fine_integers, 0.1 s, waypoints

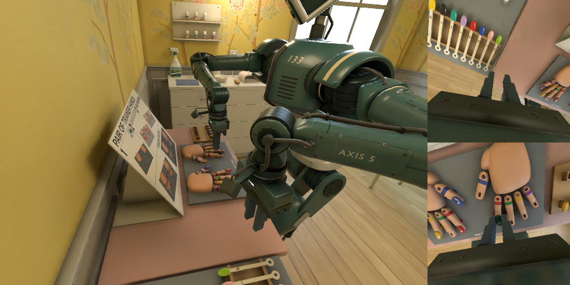R 313 -60 68, -1 -1 -100, 0 -100 1, 14. L 335 365 144, 0 -1 -100, 22 -97 1, 21. Base. Camera 495 621 488, -21 -84 -50, -97 22 4
31328,-6048,6754,31315,-39,-101,1386,33521,36509,14355,31163,3508,-13,2092,0,0,0

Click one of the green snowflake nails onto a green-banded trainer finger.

30181,176,6748,31264,-19,-90,0,33533,36526,14361,31266,3336,24,2092,36,-27,-5
